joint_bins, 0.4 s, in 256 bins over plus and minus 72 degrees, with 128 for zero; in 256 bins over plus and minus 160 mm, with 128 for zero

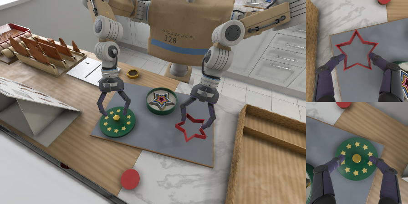R joints 123 17 -126 79 -46 13 -134, 591 -166 936, 45 18 -88, 38 -93 0, 61, tips 0 -39 146, 0 38 147. L joints 128 13 -121 91 -57 6 -108, 545 143 954, 48 -6 -88, -13 -99 0, 59, tips 0 38 146, 0 -38 146. Torso joints 404. Base. Camera 877 85 1427, -61 -19 -77, -31 95 1

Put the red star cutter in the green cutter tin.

128 128 128 128 128 128 128 123 128 128 128 128 128 128 130 130 134 144 136 127 116 91 128 128 128 128 128 128 128 128 128 128
